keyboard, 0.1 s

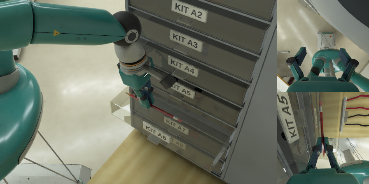R 13 598 561, 21 98 5, -60 16 -79, 6. L -58 378 752, 0 100 0, -3 0 -100, 96. Camera 857, -1 71 70, 100 1 0

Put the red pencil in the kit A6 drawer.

R> d3 f11 x6
